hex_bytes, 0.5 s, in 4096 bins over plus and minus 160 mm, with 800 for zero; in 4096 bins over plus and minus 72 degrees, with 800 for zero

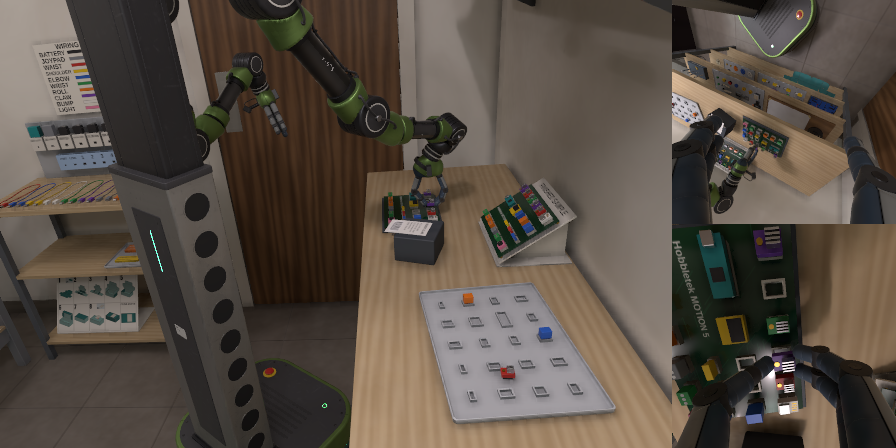R 236 627 1376, 5 100 0, 99 -5 -9, 19, tips 0 -19 145, 12 18 146, -12 17 146. L -222 408 1569, 36 88 -31, -6 36 93, 126, tips 0 75 145, 12 -74 147, -12 -74 147. Base. Camera 679, -4 44 90, 99 10 0

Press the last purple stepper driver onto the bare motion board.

8067EB85180D7DF837F79800800800800800800800800800800800800800800800000800800800800800800800800800800800800
